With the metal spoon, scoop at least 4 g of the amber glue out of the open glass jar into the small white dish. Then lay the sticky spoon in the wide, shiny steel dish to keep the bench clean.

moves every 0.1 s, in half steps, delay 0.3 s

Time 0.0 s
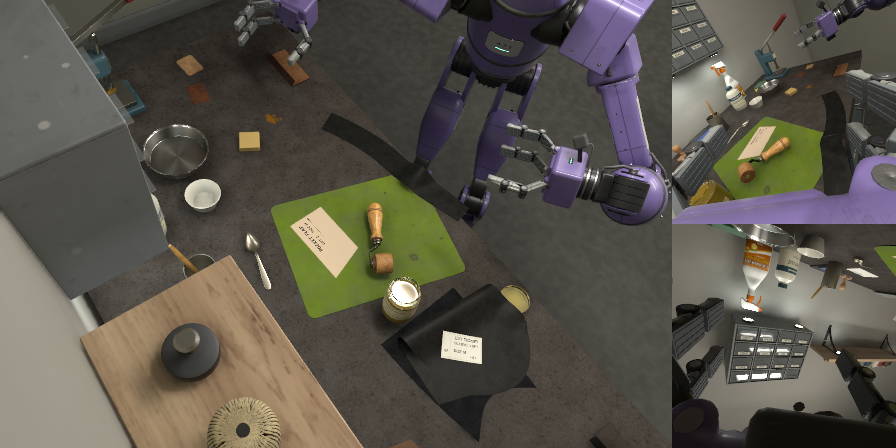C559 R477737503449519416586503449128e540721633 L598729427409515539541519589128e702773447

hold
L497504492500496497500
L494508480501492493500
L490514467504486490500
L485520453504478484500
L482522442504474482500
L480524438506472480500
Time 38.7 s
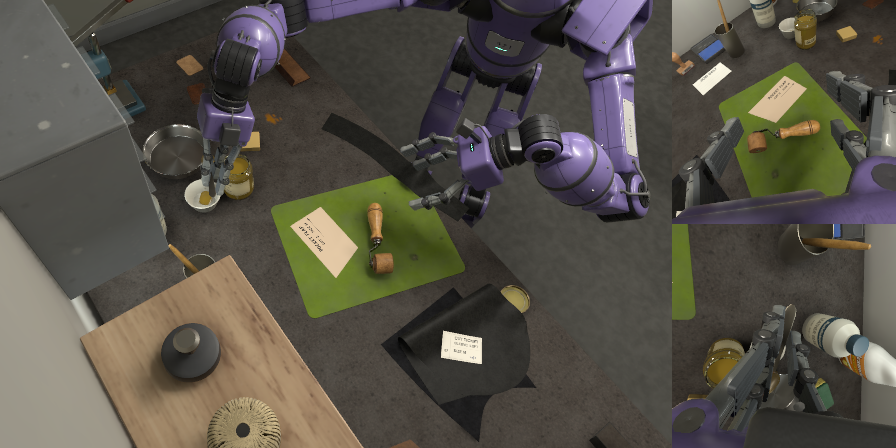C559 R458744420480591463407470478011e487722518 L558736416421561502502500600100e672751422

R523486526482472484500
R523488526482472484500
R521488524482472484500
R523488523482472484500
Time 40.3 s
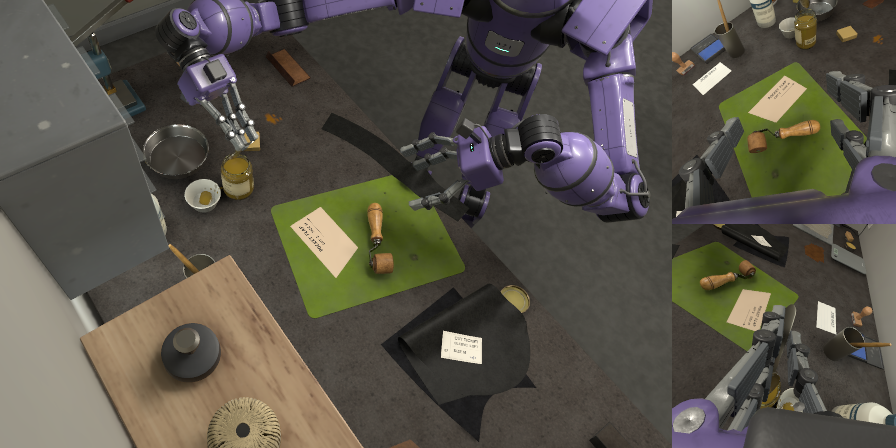C559 R470738439555545430427486433011e488742540 L558736416421561502502500600100e672751422

hold
hold
hold
hold
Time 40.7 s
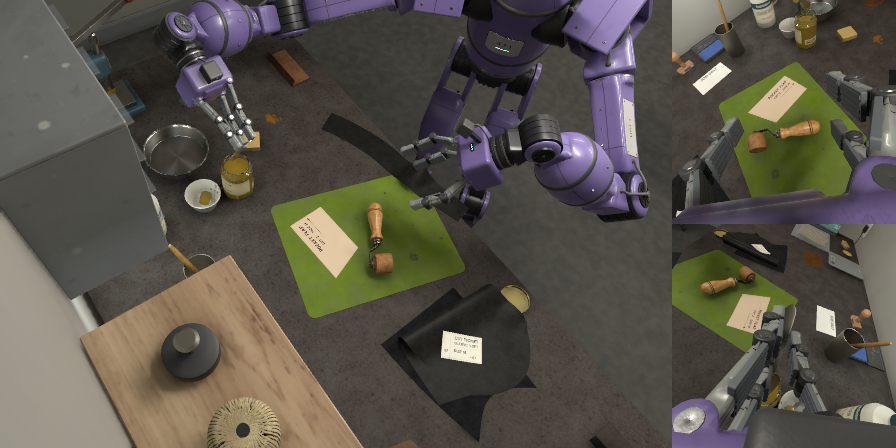C559 R469738439557542429426487434011e489743539 L558736416421561502502500600100e672751422

hold
hold
hold
hold
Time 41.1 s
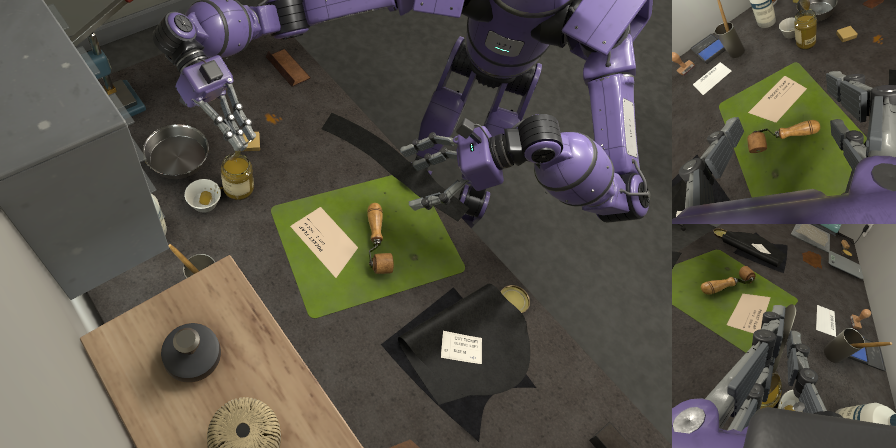C559 R469738439556542429426487434011e489743539 L558736416421561502502500600100e672751422

hold
R499512501
R499526501
R497538503
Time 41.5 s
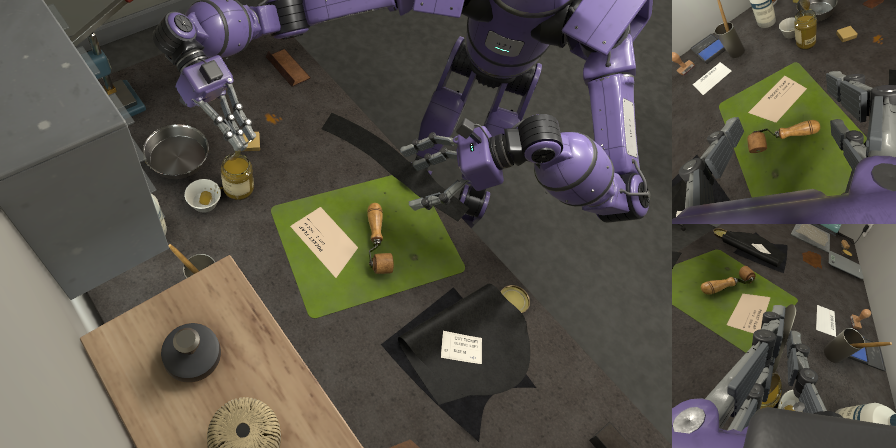C559 R469738439556542429426487434011e489743539 L558736416421561502502500600100e672751422

R496544504
R497542503
R496538501
R499534501
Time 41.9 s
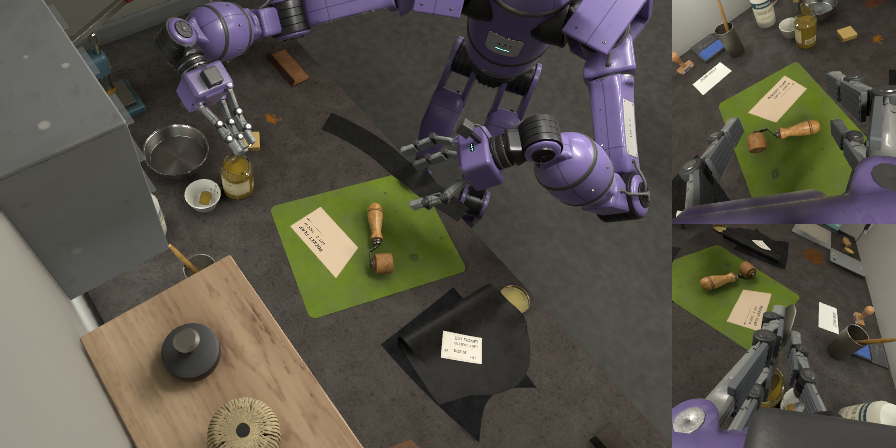C559 R469743440556542429426487434011e490745540 L558736416421561502502500600100e672751422

R499530501
R499524501
R500518500
R500512500
